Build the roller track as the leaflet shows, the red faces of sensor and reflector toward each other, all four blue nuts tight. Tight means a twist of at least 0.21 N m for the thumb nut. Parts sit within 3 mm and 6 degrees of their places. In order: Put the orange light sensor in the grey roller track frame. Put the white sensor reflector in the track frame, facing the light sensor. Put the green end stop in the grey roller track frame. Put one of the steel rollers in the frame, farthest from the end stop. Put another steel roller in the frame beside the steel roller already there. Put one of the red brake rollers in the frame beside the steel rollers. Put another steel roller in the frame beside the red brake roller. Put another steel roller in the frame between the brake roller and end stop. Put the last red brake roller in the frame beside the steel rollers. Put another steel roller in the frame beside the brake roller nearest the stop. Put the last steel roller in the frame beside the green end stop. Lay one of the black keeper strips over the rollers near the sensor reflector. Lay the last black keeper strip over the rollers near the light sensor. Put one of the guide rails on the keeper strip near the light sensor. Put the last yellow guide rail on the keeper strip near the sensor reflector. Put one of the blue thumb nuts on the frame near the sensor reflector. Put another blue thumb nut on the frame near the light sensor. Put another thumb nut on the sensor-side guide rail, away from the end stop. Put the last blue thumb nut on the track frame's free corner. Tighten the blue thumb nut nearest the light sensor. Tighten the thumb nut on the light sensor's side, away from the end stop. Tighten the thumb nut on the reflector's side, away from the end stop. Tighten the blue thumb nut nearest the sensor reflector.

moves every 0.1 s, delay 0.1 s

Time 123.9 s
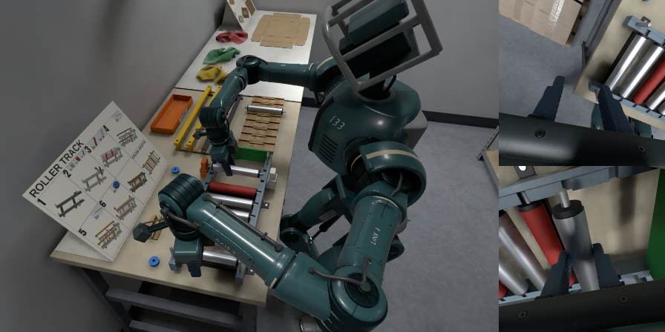C545 R487690434522598495522500598029e502635507 L472656334500600500501500600045e536615295

R500505501
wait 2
R500500500
hold
R500501500
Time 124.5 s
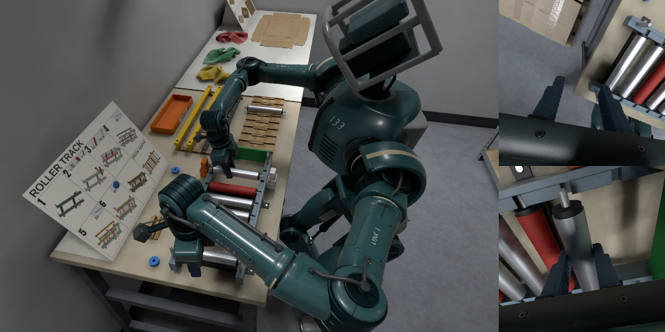C545 R487692434522598495522500598029e502636507 L472656334500600500501500600045e536615295

R501505501
R501510502
R501511501
R500510500
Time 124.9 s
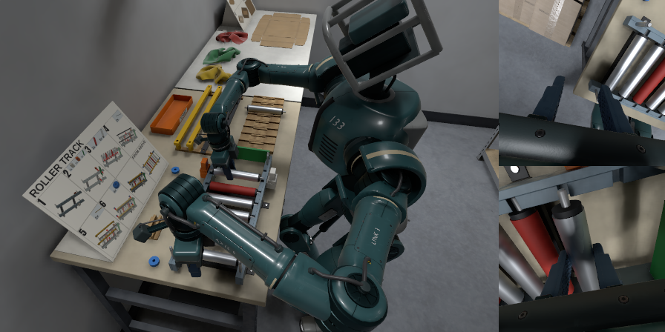C545 R488695435522598495522500598029e502638507 L472656334500600500501500600045e536615295

R500510500
R500509500
R500507500
R500504500
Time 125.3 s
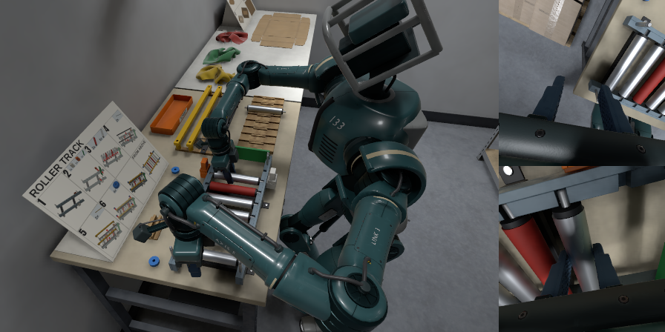C545 R488700435522598495522500598029e503640507 L472656334500600500501500600045e536615295

R500502500
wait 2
R500502500500500500515
R500502500500500500513
hold
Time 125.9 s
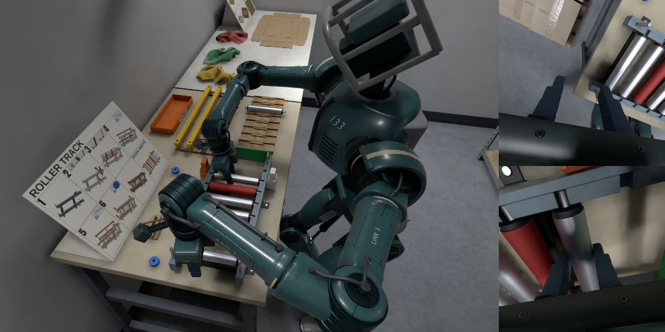C545 R488700435522597495522500598031e503640507 L472656334500600500501500600045e536615295

hold
R500494500
R500484500
R500471503
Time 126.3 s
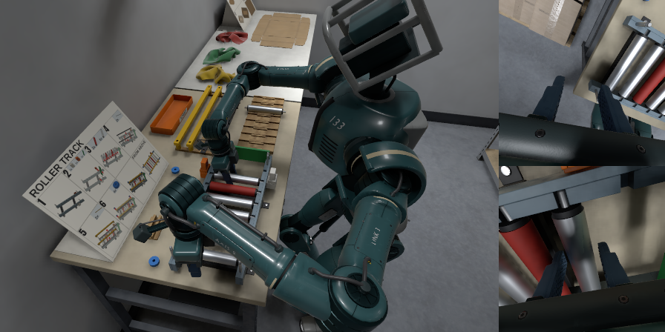C545 R488698435522597495522500598042e502639507 L472656334500600500501500600045e536615295

R502460507
R505457518
R508464534500500501500
R511476547500500501495
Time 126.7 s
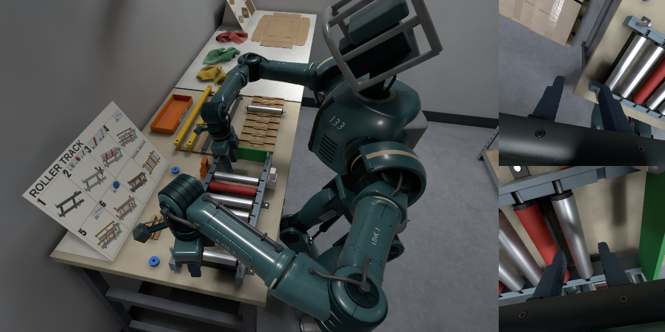C545 R489682440521598495521500598042e506631515 L472656334500600500501500600045e536615295

R513490554500500501500
R514501557
R514506557500500501500
R513508556
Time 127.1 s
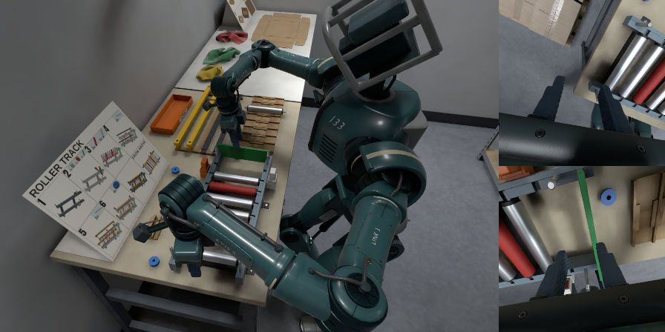C545 R495679464519598495522501598037e522631535 L472656334500600500501500600045e536615295

R513508557501500501500e548496536
R514508558501500501500
R514507557501500501500
R514508557501499501500
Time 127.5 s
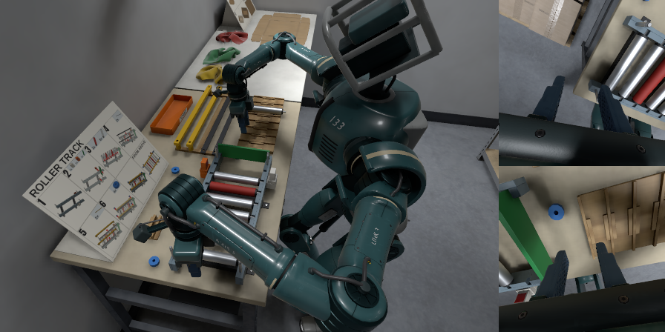C545 R501682488516599496522501598037e544630548 L472656334500600500501500600045e536615295

R513508557501499502500
R514507557
R514507557501500501500
R514508556500500502500
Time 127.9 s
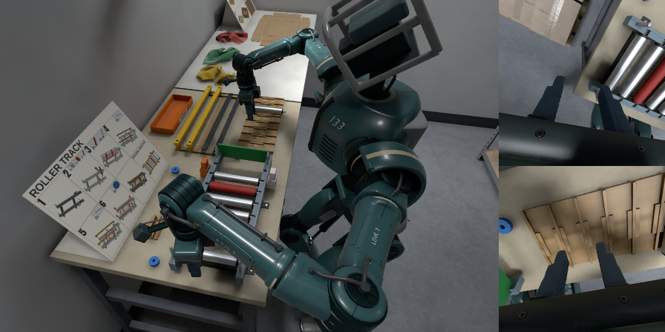C545 R507685513514599497521500598037e565629554 L472656334500600500501500600045e536615295

R514509558
R514509555501500502500
R513510550
R510511542501500501500
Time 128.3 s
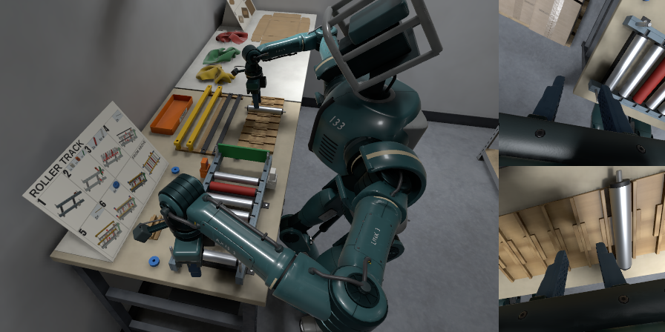C545 R512689534512599497521501598037e578627554 L472656334500600500501500600045e536615295

R507512529
R504512518
R502511508
R501508502
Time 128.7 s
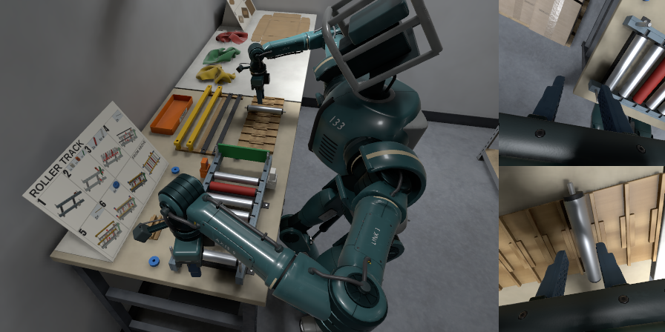C545 R515694548511599497521501598037e583626553 L472656334500600500501500600045e536615295

R500505500
R500503500
hold
hold
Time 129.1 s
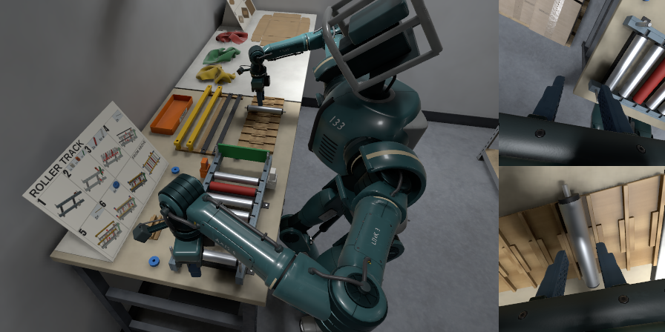C545 R516696548511599497521500598037e583626553 L472656334500600500501500600045e536615295

hold
R498507500500499501500
R498513500501499502500
R499516500
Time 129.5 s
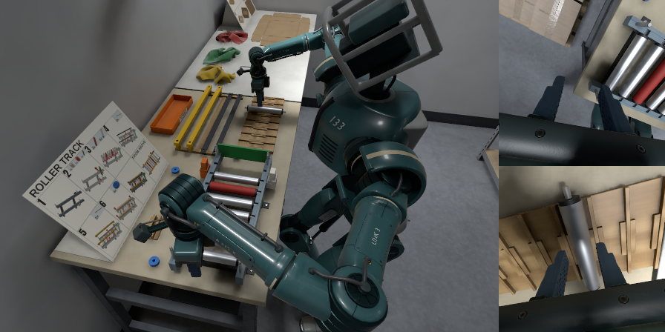C545 R515699548510600498520500598037e582626553 L472656334500600500501500600045e536615295

R500516499
R501514500
R501509500
R501505500
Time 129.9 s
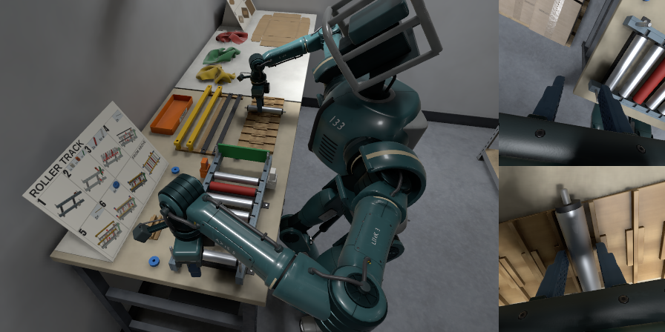C545 R515705548509600498520500598037e581626553 L472656334500600500501500600045e536615295

R501504500500499500481
hold
R500501500
hold
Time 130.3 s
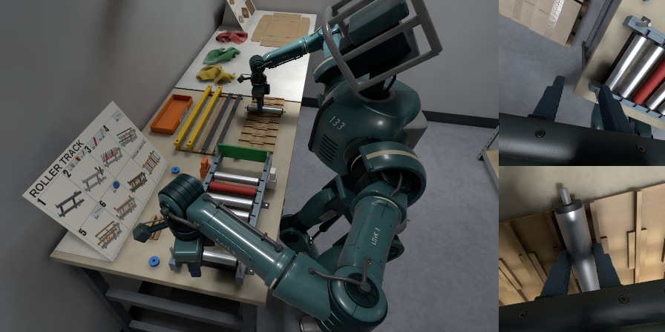C545 R515706548509600498519500598029e581626553 L472656334500600500501500600045e536615295

R500498500
R500489499
R502479495
R508473480500501500500
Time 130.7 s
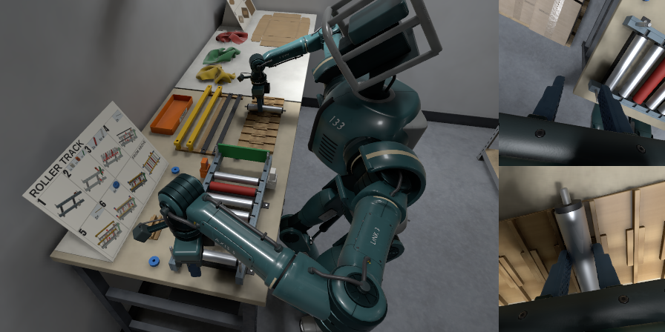C545 R516702547509600498519500598029e583625553 L472656334500600500501500600045e536615295

R513473463
R513476451e508500499
R509480445e498504501
R500482442e482506503
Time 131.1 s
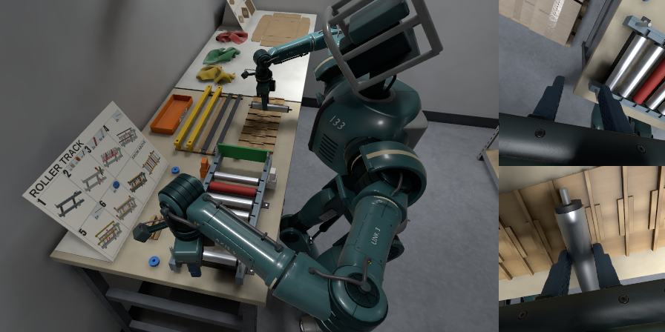C545 R520692531509600499520499598029e587624553 L472656334500600500501500600045e536615295

R491482440
R484481441
R480481442499501500500
R478481443
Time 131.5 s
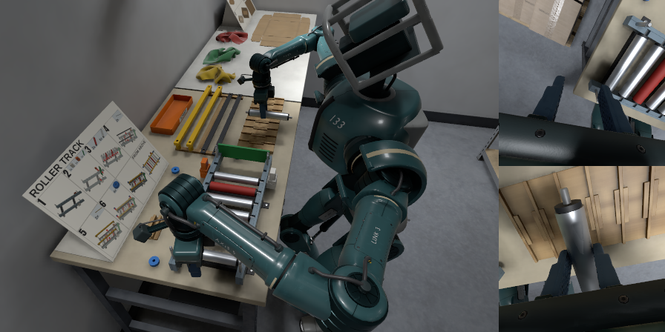C545 R515684503509600498521500598029e567628554 L472656334500600500501500600045e536614295

R477481444
R476482446
R475482445e433497472
R476482446e438493466
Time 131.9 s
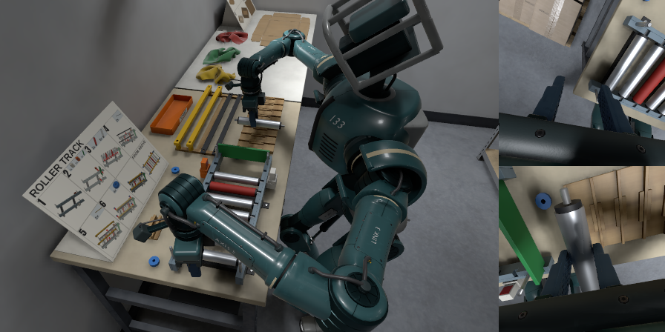C545 R506677483509600498521500598029e544629549 L472656334500600500501500600045e536614295

R476482445500500500500e443493461
R476488445500501500500e448495456
R476498446e455497455
R480518456
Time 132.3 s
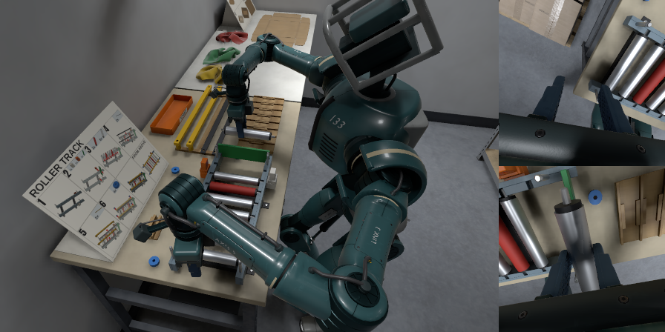C545 R495671457510599499522499598029e514626527 L472657334500600500501500600045e536615295

R485535467
R492540482
R496534493
R498524499
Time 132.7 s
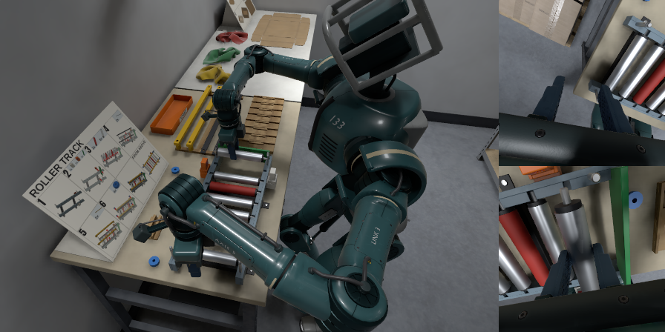C545 R490684447510599498522500598029e508631519 L472656334500600500501500600045e536615295

R500516501
R500509501
R500505501
R500503500
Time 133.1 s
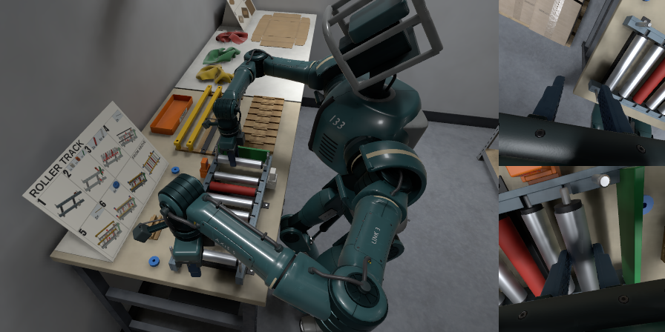C545 R490691447510600498522500598029e509635519 L472656334500600500501500600045e536615295

R500501500
hold
hold
R500505501501499500500
R500510501
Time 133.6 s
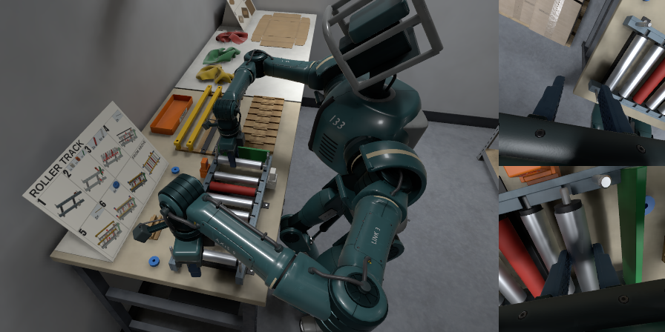C545 R490691447510600498522500598029e508636519 L472656334500600500501500600045e536615295

R500511501
R500510501
R500510501
R500509500
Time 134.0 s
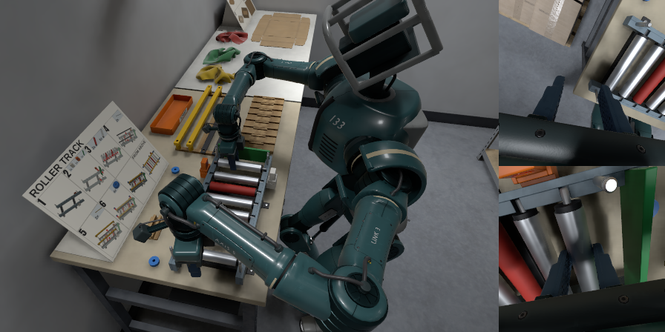C545 R490696447510600498521500598029e509638519 L472656334500600500501500600045e536615295

R500507500
R500505500
hold
hold
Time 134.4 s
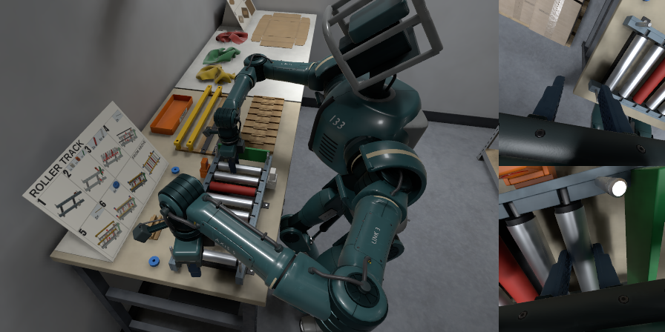C545 R490699447510600498521500598029e509639519 L472656334500600500501500600045e536615295

hold
R500502500500500500515
R500502500500500500508
hold
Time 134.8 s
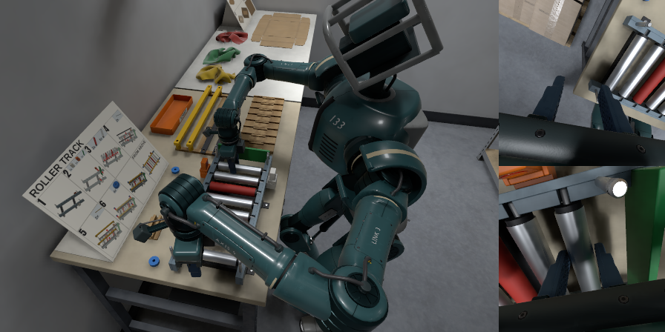C545 R490699447510600498521500598038e509639519 L472656334500600500501500600045e536615295

hold
hold
hold
R500493500
R500483500
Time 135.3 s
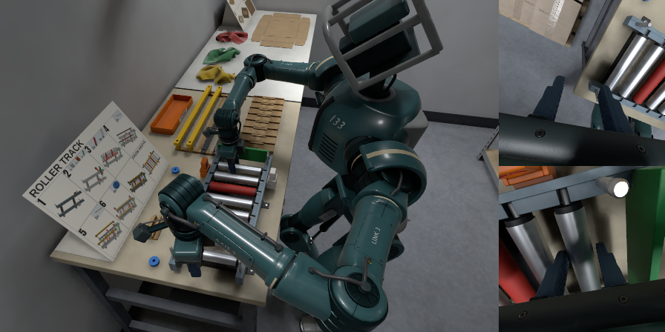C545 R490698447510599498521500598037e509639519 L472656334500600500501500600045e536615295

R499470503500498500500
R499458508499495500500
R498458521499488501500
R495467539498479501500
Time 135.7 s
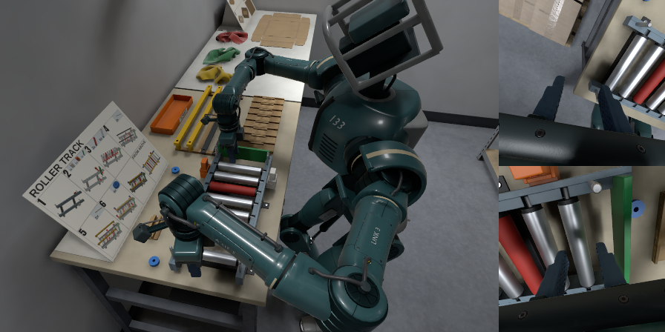C545 R489683452509600498512500599037e511632523 L472656334500600500501500600045e536615295

R493482552498472501500
R493498558498469501500e536496538
R493508559498468502500e538498534
R492511559499467502500
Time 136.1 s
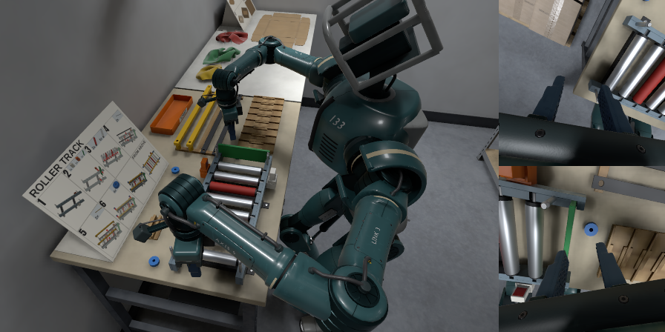C545 R487679472507600498474503597037e521630534 L472656334500600500501500600045e536615295

R492512560499467502500
R492513560499467502500
R493512560500467502500
R493512559500467502500
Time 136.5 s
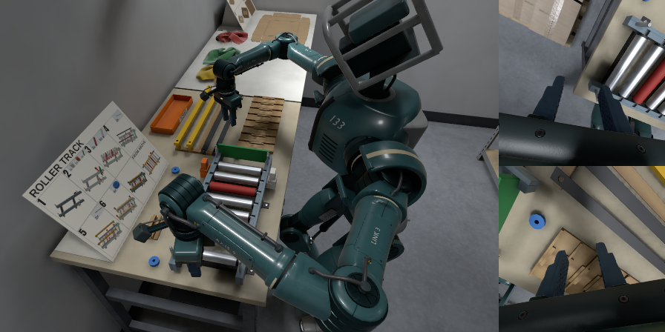C545 R483685501503600499428503569037e541631547 L472656334500600500501500600045e536615295

R493513558500468502500
R494514554500470502500
R495515546500475501500
R496515533501482501500
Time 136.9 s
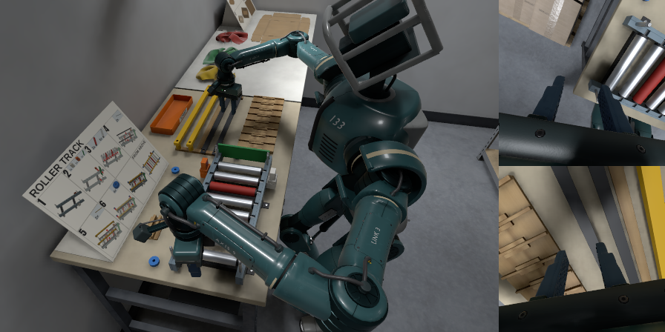C545 R480691524501600500406501533037e550631550 L472656334500600500501500600045e536615295

R497514520501488501500
R499511509
R499508503500498500500
R499506501
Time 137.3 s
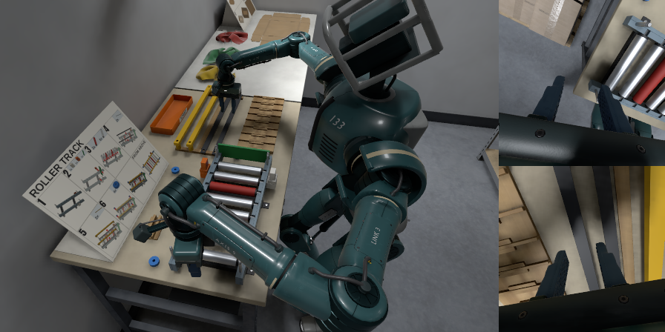C545 R480696529500600500402500522037e551632551 L472656334500600500501500600045e536615295

R500504500
hold
hold
hold
R501506499500500501500 L498499503502492499500
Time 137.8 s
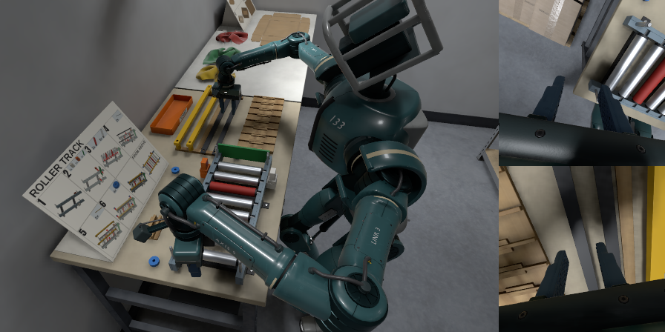C545 R480697529500600500402500522037e551632551 L472656334500600500501500600045e536615295

R502512499 L497497506504483499500
R502517499 L495494510506473497500
R500518500 L494493513508465496500
R500516500 L492492515509460494500
